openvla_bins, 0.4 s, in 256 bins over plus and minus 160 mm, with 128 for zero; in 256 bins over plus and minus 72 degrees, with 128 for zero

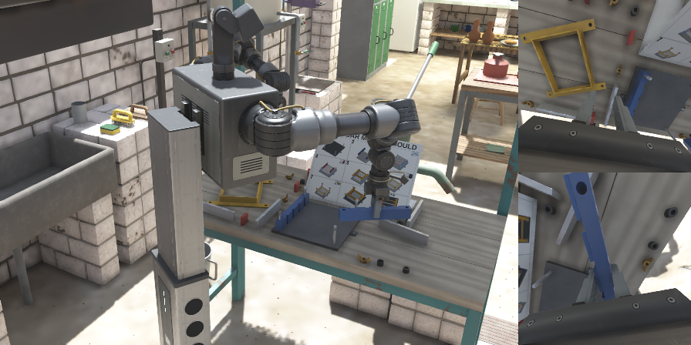R 403 138 1910, -1 90 43, 9 43 -90, 24. L 52 -75 2144, -1 90 43, 88 22 -42, 32. Base. Camera 1933, 1 -90 -43

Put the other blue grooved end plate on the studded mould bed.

108 120 143 128 102 116 1 128 128 128 128 128 128 74 128 128 128
